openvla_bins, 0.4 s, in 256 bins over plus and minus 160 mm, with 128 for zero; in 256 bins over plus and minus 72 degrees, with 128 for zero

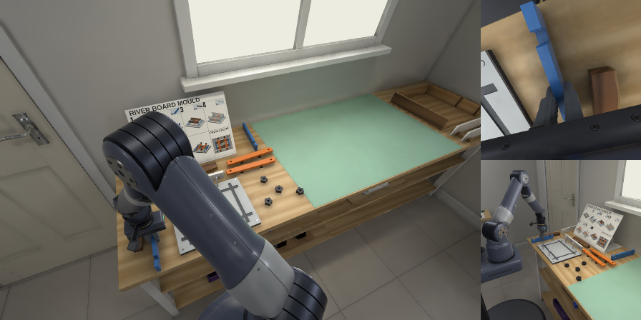R -294 270 744, 0 71 70, -93 25 -26, 12. Base. Camera 1524, 0 -71 -71

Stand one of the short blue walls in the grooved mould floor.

149 94 121 128 128 127 0 128 128 128
